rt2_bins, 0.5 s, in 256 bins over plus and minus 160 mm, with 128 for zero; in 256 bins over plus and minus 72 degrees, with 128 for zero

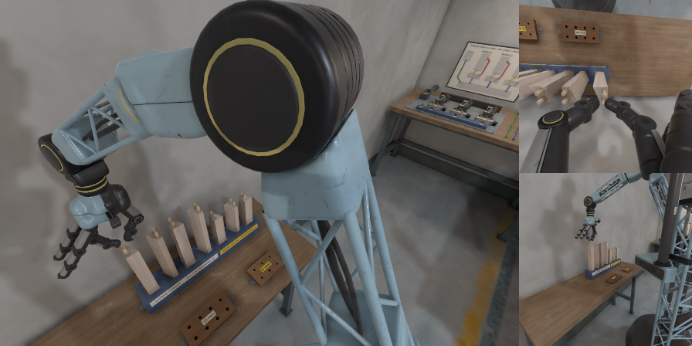R 441 515 374, -5 5 -100, -58 81 7, 7, tips 0 -22 176, 30 122 160, 0 8 178, -30 121 160. Base. Camera 25 193 908, 76 -10 -64, -13 -99 0

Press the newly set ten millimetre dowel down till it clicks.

0 128 128 128 128 128 128 255 128 133 128 128 128 128 128 128 128 128 128 128 128 128 128
